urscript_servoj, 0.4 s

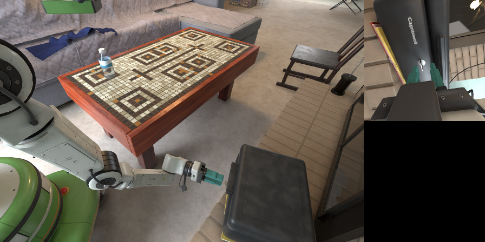R joints -57 6 34 41 -123 -64 50, 797 94 378, 90 -43 0, 0 0 100, 31. Torso joints 157. Camera 610 -238 1080, 5 70 -71, 100 -6 1
servoj([-1.0014, 0.1090, 0.5991, 0.7145, -2.1480, -1.1149, 0.8811])
rq_move(171)
set_torso([0.157])

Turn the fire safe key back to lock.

servoj([-0.8561, 0.1544, 0.6180, 0.6497, -2.3470, -1.0352, 0.9759])
rq_move(255)
